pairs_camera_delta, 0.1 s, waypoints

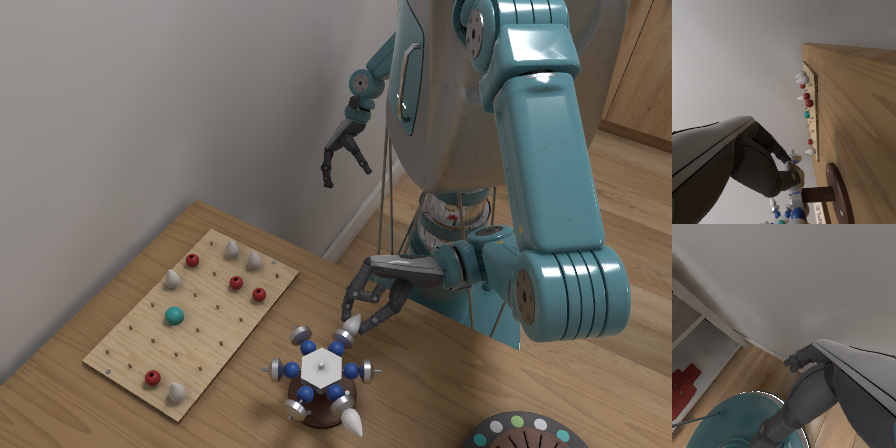R 27 -115 1501, 24 97 -5, -81 23 54, 96, tips 15 -12 123, 21 106 124, 4 106 125. L 29 138 900, -59 80 -10, 81 59 -6, 6, tips 15 -32 124, 16 -60 125, 7 -46 62. Base. Camera 1598, 0 -67 -74

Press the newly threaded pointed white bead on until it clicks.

R: position x=+0 y=+0 z=+1 | L: position x=+2 y=-3 z=+2 rotation rx=+0.5 ry=+0.1 rz=-0.2 grip=-6 thumb thumb_x=+2 thumb_y=-7 thumb_z=-2 index index_x=+1 index_y=+5 index_z=-2 middle middle_x=+0 middle_y=+1 middle_z=+1 | base forward=+0 left=+0 turn_left=+0.0
